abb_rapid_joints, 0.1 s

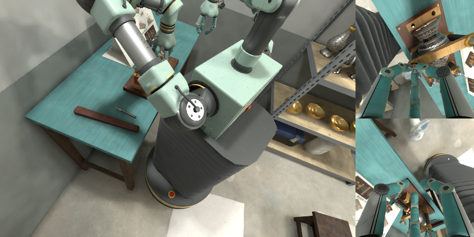R joints 110 66 -88 119 -120 131 48, 386 -338 1030, 0 0 -100, -76 65 0, 28, tips 0 -22 147, 19 11 147, -19 11 147. L joints 121 9 -107 113 -88 81 99, 365 -23 986, 0 0 -100, 89 46 0, 11, tips 0 13 146, 10 -9 146, -12 -6 146. Torso joints 306. Base. Camera -83 478 1522, 27 -50 -83, -71 -68 18
T_ROB_R: MoveAbsJ [110.3,66.1,-87.5,119.0,-120.4,131.1,47.7], vmax, fine, tool0;
T_ROB_R: g_MoveTo 27.7;
T_ROB_R: Set_thumb [0.0,-21.7,146.8];
T_ROB_R: Set_index [19.0,11.0,146.6];
T_ROB_R: Set_middle [-19.2,10.5,146.8];
T_ROB_L: MoveAbsJ [121.4,8.7,-107.0,113.5,-87.9,81.4,99.2], vmax, fine, tool0;
T_ROB_L: g_MoveTo 11.1;
T_ROB_L: Set_thumb [0.0,13.5,146.2];
T_ROB_L: Set_index [10.3,-9.3,145.9];
T_ROB_L: Set_middle [-11.6,-6.4,146.0];
Set_torso [305.6];
Set_base [0.0,0.0,0.0];

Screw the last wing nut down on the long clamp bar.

T_ROB_R: MoveAbsJ [110.2,66.1,-87.5,119.1,-120.4,131.1,47.8], vmax, fine, tool0;
T_ROB_R: Set_thumb [0.0,-21.4,146.1];
T_ROB_R: Set_index [18.2,10.3,146.4];
T_ROB_R: Set_middle [-18.8,11.0,146.8];
T_ROB_L: MoveAbsJ [121.4,8.9,-106.9,113.6,-88.1,81.5,62.2], vmax, fine, tool0;
T_ROB_L: g_MoveTo 0.0;
T_ROB_L: Set_thumb [0.0,3.3,140.6];
T_ROB_L: Set_index [1.3,2.7,139.9];
T_ROB_L: Set_middle [0.4,-0.5,139.3];
Set_base [-0.1,0.0,0.0];
